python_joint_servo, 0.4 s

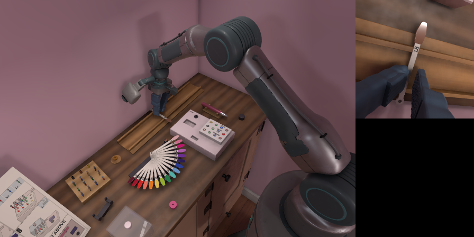R joints 8 53 73 16 57 -18, 702 -44 37, 1 23 -97, -1 97 23, 11. Torso joints 217. Camera 112 413 768, 49 -48 -73, -74 -67 -6
arm.servo_j([0.148, 0.917, 1.276, 0.274, 0.989, -0.313])
arm.gripper.move(0.011)
torso.move(0.217)

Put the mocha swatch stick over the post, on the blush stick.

arm.servo_j([0.148, 0.941, 1.284, 0.281, 0.957, -0.324])
